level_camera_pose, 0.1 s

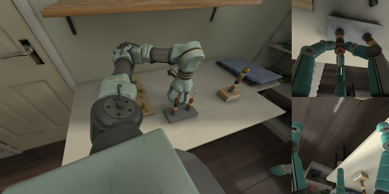R 407 325 49, 0 100 0, -38 0 92, 142, tips 0 -82 147, 71 41 147, -71 41 147. L 157 417 378, 0 100 0, 53 0 85, 21, tips 0 17 146, 17 -9 147, -17 -10 147. Base. Head 67 46. Camera 552, 0 72 70, 100 0 0
R602581262500600500462500592142t500500500i500500500m500500500 L539604344500600500553500585021t500500500i500500500m500500500 B500500500 E500500

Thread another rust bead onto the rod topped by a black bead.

L539604344500600500553500585028t500504500i502499500m498498500 E499500
